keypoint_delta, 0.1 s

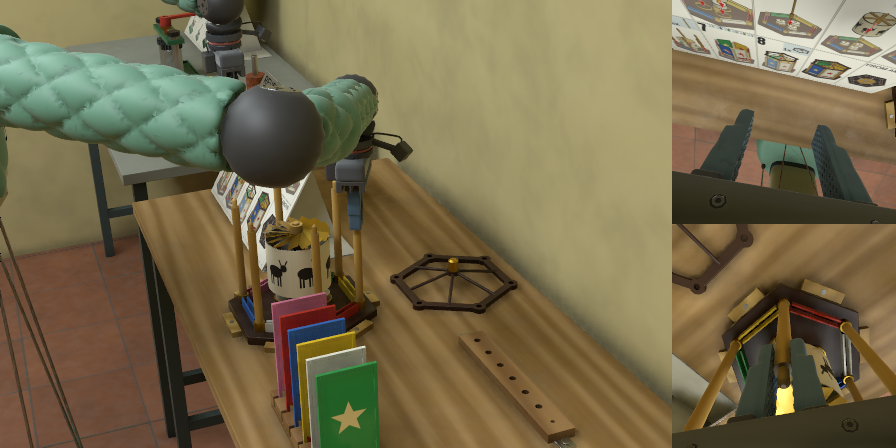R 1 734 1560, 0 100 0, -13 0 -99, 13. L -237 647 1925, 0 100 0, 33 0 -94, 50. Base. Camera 920, -2 43 90, 100 4 0

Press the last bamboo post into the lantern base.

R500511499497501488501501514 L501500500 B500500500
